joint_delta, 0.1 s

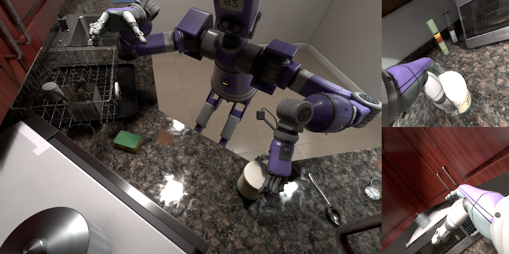R joints 94 52 -16 135 -134 79 -66, 501 -162 410, 63 76 -18, 77 -59 23, 96, tips 15 -12 123, 21 106 124, 4 106 125, -13 107 122. L joints 126 83 -83 129 64 -83 76, 468 328 119, 8 -10 -99, -88 -47 -2, 93, tips 16 11 123, 21 -98 124, 4 -97 125, -13 -89 121. Torso joints 391. Camera 826 252 667, -55 -30 -78, -55 83 7

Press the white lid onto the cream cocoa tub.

R500500499500500500500500 L501500501502499497501485t501447501i500532500m500517500r501505500
